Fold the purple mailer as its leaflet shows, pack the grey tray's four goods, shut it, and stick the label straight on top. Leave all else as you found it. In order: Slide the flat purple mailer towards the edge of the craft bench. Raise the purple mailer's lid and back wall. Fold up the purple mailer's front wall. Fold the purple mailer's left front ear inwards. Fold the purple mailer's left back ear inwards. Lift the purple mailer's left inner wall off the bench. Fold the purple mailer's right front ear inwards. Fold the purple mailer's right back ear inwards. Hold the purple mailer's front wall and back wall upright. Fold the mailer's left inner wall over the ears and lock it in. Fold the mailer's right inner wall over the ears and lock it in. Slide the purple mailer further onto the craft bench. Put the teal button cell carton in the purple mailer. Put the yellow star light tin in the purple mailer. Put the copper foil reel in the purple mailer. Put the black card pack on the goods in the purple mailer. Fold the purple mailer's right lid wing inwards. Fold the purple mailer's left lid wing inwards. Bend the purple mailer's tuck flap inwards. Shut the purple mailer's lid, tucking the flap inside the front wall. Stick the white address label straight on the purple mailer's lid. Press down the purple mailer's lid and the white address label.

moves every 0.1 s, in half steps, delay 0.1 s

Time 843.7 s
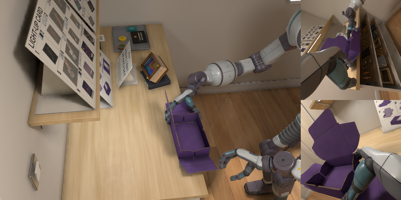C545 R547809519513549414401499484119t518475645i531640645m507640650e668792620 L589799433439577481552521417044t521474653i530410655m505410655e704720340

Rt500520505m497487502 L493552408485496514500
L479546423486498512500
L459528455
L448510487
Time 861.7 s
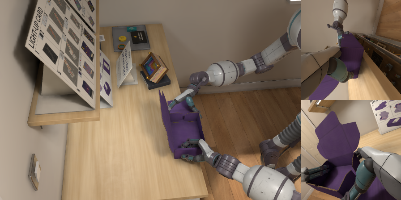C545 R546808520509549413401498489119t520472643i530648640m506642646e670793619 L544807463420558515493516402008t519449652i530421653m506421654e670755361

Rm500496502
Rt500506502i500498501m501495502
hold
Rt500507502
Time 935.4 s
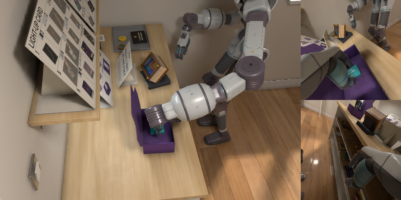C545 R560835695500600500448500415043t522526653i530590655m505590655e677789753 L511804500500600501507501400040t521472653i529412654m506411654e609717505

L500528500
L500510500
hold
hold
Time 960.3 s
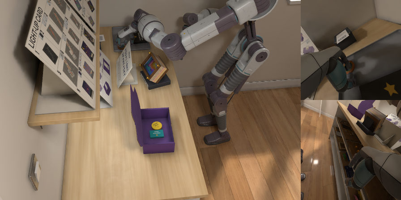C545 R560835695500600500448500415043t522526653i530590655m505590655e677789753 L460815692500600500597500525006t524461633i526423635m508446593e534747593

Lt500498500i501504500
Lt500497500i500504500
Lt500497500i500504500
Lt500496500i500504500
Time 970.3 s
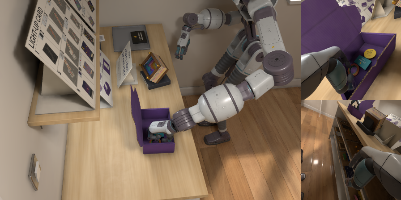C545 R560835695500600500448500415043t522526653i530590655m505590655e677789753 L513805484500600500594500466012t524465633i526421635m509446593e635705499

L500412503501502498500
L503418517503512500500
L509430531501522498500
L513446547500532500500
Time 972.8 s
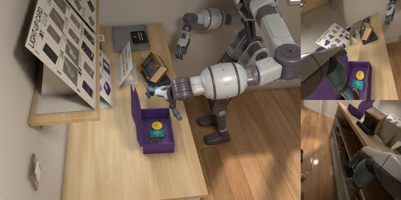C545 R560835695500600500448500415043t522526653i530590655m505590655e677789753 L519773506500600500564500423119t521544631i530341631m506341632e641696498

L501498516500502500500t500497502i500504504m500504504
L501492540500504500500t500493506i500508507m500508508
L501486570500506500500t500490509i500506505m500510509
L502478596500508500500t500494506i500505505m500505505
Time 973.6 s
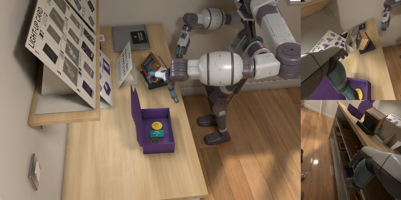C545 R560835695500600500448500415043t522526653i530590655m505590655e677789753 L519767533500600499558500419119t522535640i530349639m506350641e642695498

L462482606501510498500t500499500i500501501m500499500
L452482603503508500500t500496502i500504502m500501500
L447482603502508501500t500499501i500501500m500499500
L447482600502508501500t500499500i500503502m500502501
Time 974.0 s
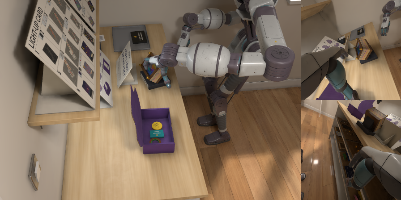C545 R560835695500600500448500415043t522526653i530590655m505590655e677789752 L511763555500600500553500415119t521532641i530352641m506351641e631699499

L449484601500510500500t500496502i500505503m500503501e412522512
L450486602500510500500t500503499i500499500m500500501e409518516
L453486605502510501500t501502499m500498500e411518520
L459488607502508501500e416518523
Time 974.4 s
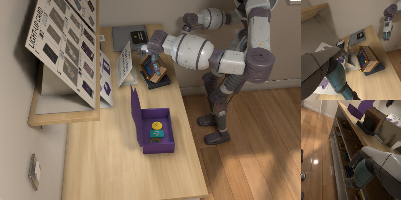C545 R560835695500600500448500415043t522526653i530590655m505590655e677789752 L501760576501600499547499412119t521531642i530354642m506352642e613704501

L467490610502508501500e416516528
L473494612500508500500e417516529
L477496612500510500500e419516533
L484496614502510501500e422514535
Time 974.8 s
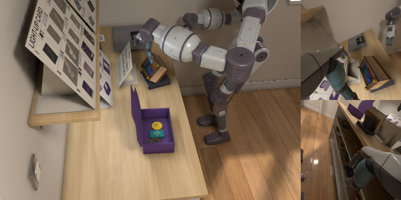C545 R560836695501600500448500415043t522526653i530590655m505590655e677789753 L494758598501600500542499409119t521533641i530352641m506350642e595707507

L488498615500508503500e426514537
L491502615500508500500e423516541
L491498615502508501500e421512547
L491500615502510501500e422510549
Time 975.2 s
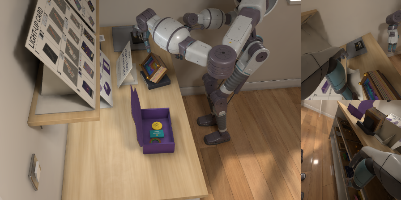C545 R560835695500600500448500415043t522526653i530590655m505590655e677789753 L492758622501600500537499407119t521533641i530352641m506350642e579710515

L491500615502510501500
L491500615500508500500
L491500615500508500500
L492504613502508501500e427506570
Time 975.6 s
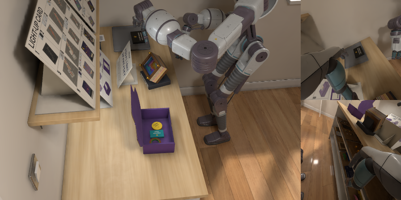C545 R560835695500600500448500415043t522526653i530590655m505590655e677789753 L490758646501600500531499405119t521533641i530352641m506350642e562712526

L492508613502508501500
L490512612500508503500
L492526613500508503500
L490534609502508501500e443520582
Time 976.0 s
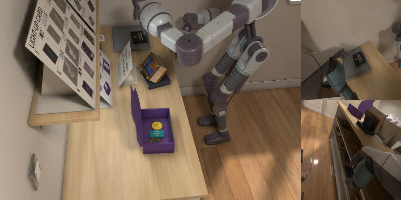C545 R560836695500600500448500415043t522526653i530590655m505590655e677789753 L488760669500600500525499403119t521533641i530352641m506350642e547714542

L491542605502506501500e448520581
L489550601502506501500e455526581
L489562596
L488568591500504503500
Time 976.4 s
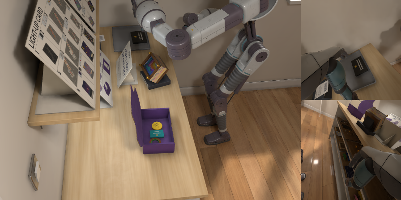C545 R560835695501600500448500415043t522526653i530590655m505590655e677789753 L486769691501600500520500402119t521533641i530352641m506350642e536719559

L491574587500504503500
L489574586500504503500e479538579
L490576582502504501500e482538579
L489578576e487538575
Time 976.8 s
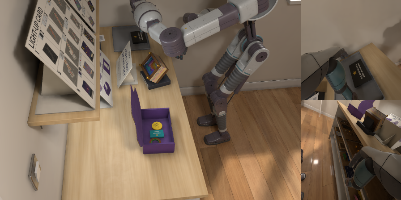C545 R560835695500600500448500415043t522526653i530590655m505590655e677789753 L484784709501600499518499402119t521533641i530352641m506350642e530727576

L492582559502502501500
L494582535
L498576513
L499564502500500503500
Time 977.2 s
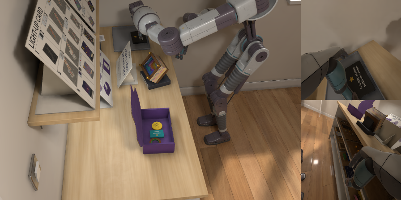C545 R560835695500600500448500415043t522526653i530590655m505590655e677789753 L483800720501600500516500401119t521533641i530352641m506350642e529735590

L500542497
hold
hold
L500500500
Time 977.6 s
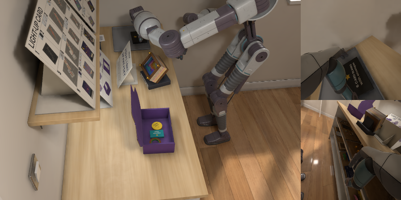C545 R560835695500600500448500415043t522526653i530590655m505590655e677789753 L483807720500600500516500401119t521533641i530352641m506350642e531740591

hold
L501508498t501496502i500503503m500504503
L501518496500498500500t501493504i500507505m500508505
L501528496500496500500t501490506i500510507m500511507e504508498
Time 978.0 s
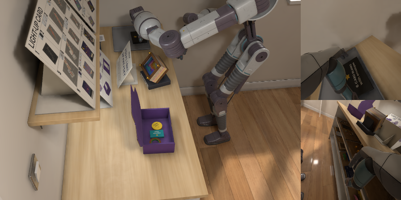C545 R560835695500600500448500415043t522526653i530590655m505590655e677789753 L483808720500600500516500401119t521531642i530353642m506352644e531740591

L501526496500496500500t500490506i500511507m500511507
L501516498t500494504i500510507m500510507
L501508498t500497502i500505503m500501501
Lt500502499i500501500
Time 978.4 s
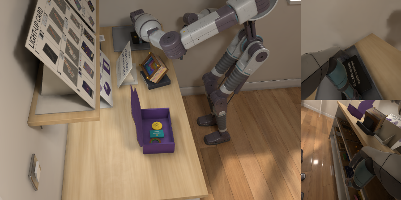C545 R560835695500600500448500415043t522526653i530590655m505590655e677789753 L483811719500600501518501402119t521522648i530363651m506363651e532742591

Lt500502497i500505500m500502499
Li500502500
Lt500497500i500506502m500508504
Lt500491504i500506503m500509504
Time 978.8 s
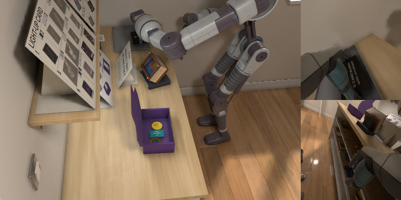C545 R560835695500600500448500415043t522526653i530590655m505590655e677789753 L483812719500600501518501402119t522524645i530366651m506362650e532743590

Lt500490504i500507503
Li500508503
Lt500492502i500510503
Lt500492502i499512504m500508502
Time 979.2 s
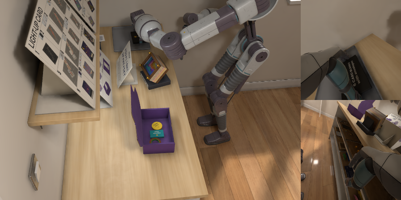C545 R560835695500600500448500415043t522526653i530590655m505590655e677789753 L483812720499600502518502402119t522520648i530364651m506364652e532743590

L500496497m500509502
L500472497t499491502i499513504
L501440496
L501406491t498489503i500514505
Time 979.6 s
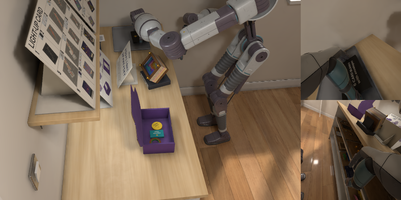C545 R560835695500600500448500415043t522526653i530590655m505590655e677789753 L483808719500600501518501402119t522519648i530365651m506365652e532742590

L504398471t498488503i500514505m501508502e487444463
L507404446t498487503i499515505m501509502e496446440
L508416424e508452424
L511420417e515458422
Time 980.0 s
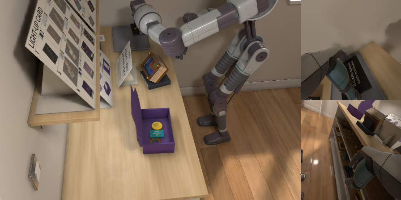C545 R560835695500600500448500415043t522526653i530590655m505590655e677789753 L484789711499600500518500402119t522519649i530365652m506366653e530731582

L508420414e518456421
L511422414e522458422
L510428411500502497500e527462423
L510432405e534464423
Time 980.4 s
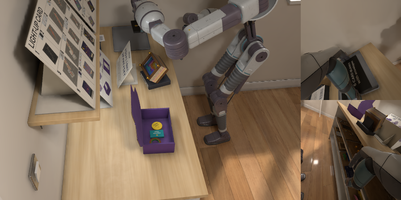C545 R560835695500600500448500415043t522526653i530590655m505590655e677789753 L486773694499600500518500402119t522519649i530365652m506365653e534723566

L509442400e539468422
L509450395t499488502i499513504m500508501e545472421
L510462391500502497500e552478422
L510470388e557482422
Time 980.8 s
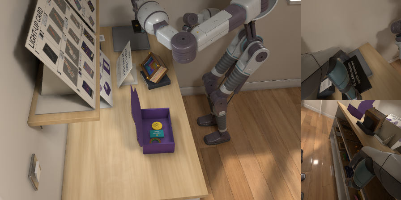C545 R560836695501600500448500415043t522526653i530590655m505590655e677789753 L488761673499600500517500402119t522518649i530365651m506365653e542716550

L509480385i500515505e563486424
L510494384498502499500t498487502i500516505e566492430
L506494383e568492433
L506498383500502497500i499516505e569492436
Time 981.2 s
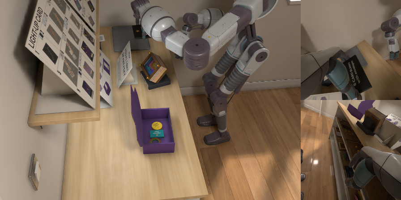C545 R560835695500600500448500415043t522526653i530590655m505590655e677789753 L490757650499600500516500401119t522518649i530364651m506365653e554714534

L509504383500502497500e571494440
L509500383e572492446
L509500383500502500500e571490450
L508502384e567490455
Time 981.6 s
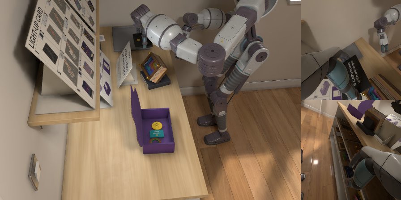C545 R560835695500600500448500415043t522526653i530590655m505590655e677789753 L492757626499600500515500401119t522518649i530364651m506365653e569712521

L508502384498502499500e564492460
L510500384e563490464
L514504386498502499500e564490467
L515504385e562488469
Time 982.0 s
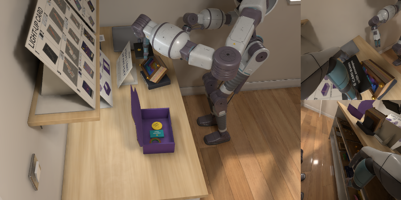C545 R560835695500600500448500415043t522526653i530590655m505590655e677789753 L494758603499600500513500401119t522518649i530364651m506365653e583710513

L519506385e560488472
L522508385498502499500e560488475
L524508389e558488478
L527512388498502499500e556490481
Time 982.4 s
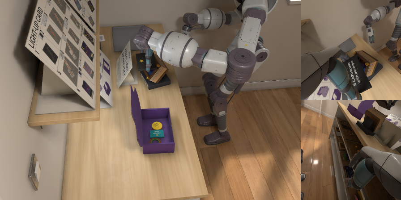C545 R560835695500600500448500415043t522526653i530590655m505590655e677789753 L498759579499600500512500401119t522518649i530364651m506365653e597708506

L530516391e557488482
L533514390498502499500e556486484
L535516392e552488486
L535518392e548490488
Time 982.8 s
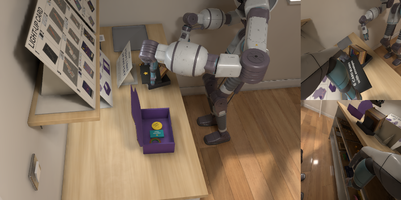C545 R560835695500600500448500415043t522526653i530590655m505590655e677789753 L504762556499600500510500401119t522518649i530364651m506365653e609706502

L530522391e539492491
L526528390498502499500e529496494
L519534393e517500497
L512538392498502499500e507506500
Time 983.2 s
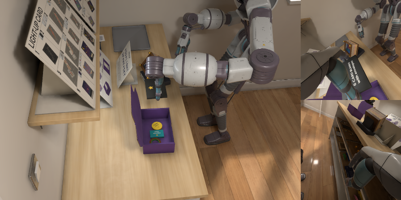C545 R561835695500600500448500415043t522526653i530590655m505590655e677789753 L510767534500600501509501400119t522518649i530364651m506365653e617704500

L507544396498502499500e493508502
L500550398e482514504
L496550400e475516507
L495556405497502500500e469520509
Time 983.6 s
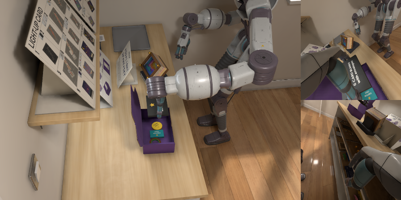C545 R560835695500600500448500415043t522526653i530590655m505590655e677789753 L511776512500600501508501400119t522518649i530364651m506365653e617706501

L496556428497502500500
L498556462
L497540490t497487502m501509501
L499518502
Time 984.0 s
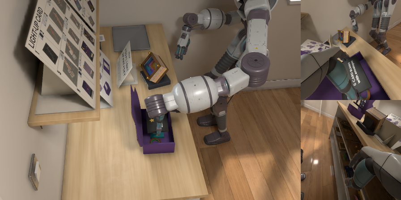C545 R560835695501600500448500415043t522526653i530590655m505590655e677789753 L510788500500600501507501400119t522518649i530364651m506365653e611710503

hold
hold
hold
L500520500
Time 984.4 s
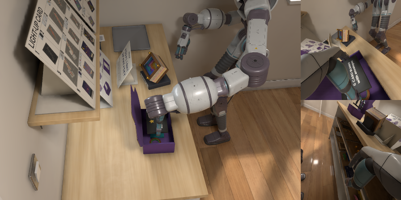C545 R560835695500600500448500415043t522526653i530590655m505590655e677789753 L510789500500600500507500400119t521518649i530364651m506364652e611711503

L499540502
L499554502
L499554502
L500558500
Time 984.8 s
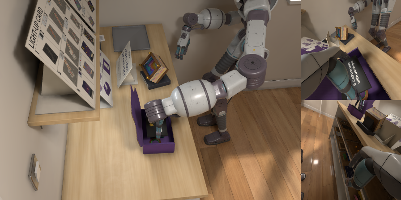C545 R560835695500600500448500415043t522526653i530590655m505590655e677789753 L510797500500600500507500400119t521518649i530364651m506364652e610714504

L500556500e488514506
L500548500
L500534500t499487502i499517505
L500520500
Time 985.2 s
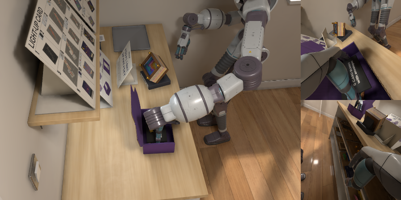C545 R560835695500600500448500415043t522526653i530590655m505590655e677789753 L510808500500600500507500400119t521518649i530364651m506364652e607718505

hold
L500500500
hold
Lt500490502i499512504m500507501
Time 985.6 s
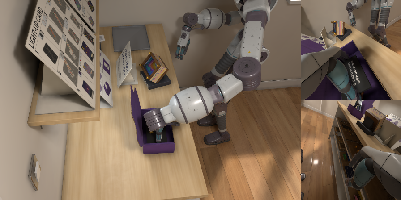C545 R560835695500600500448500415043t522526653i530590655m505590655e677789753 L510809500500600500507500400119t521518649i530364651m506364652e606719506

Lt500497501i500504502m500502501
Lt500501500i500499500m500499500
hold
Lt499501499i500500499m500500499
Lm500500499
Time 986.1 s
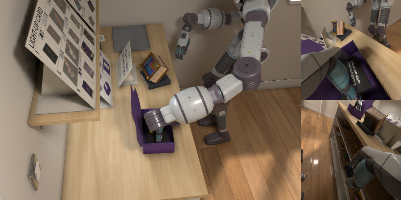C545 R560835695500600500448500415043t522526653i530590655m505590655e677789753 L510809500500600500507500400119t522520649i530362650m506362652e607719505

Lt499502497i500496497m500497497
Lt505507496i500491494m500493495
Lt500508495i500490491m500494496
Lt498506496i500491491m500497498
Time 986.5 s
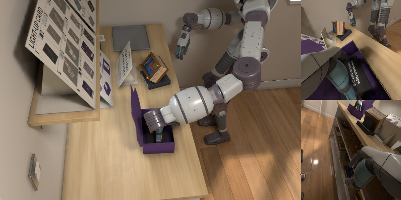C545 R560835695500600500448500415043t522526653i530590655m505590655e677789753 L510809500500600501507501400119t522523646i530362650m506360649e606719506

Lt498501499i500498496
Lt501498502i500501501
Lt502498502i500503503
Lt501498501
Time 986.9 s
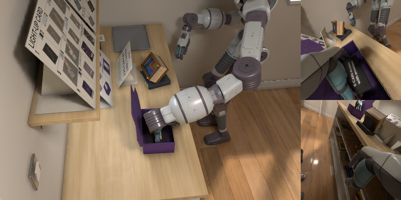C545 R560835695500600500448500415043t522526653i530590655m505590655e677789753 L510809500500600500507500400119t521528643i530355644m506356647e606719505

Lt499499500
hold
L500496500
L500474500
L500448500
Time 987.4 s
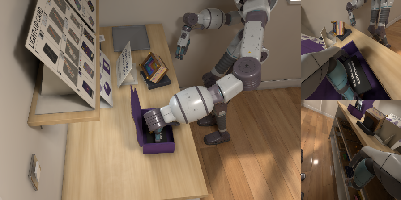C545 R560835695500600500448500415043t522526653i530590655m505590655e677789753 L510809500500600500507500400119t521526644i530357646m506356647e607719505

L500424500
L502418501
L500430500
L500450500
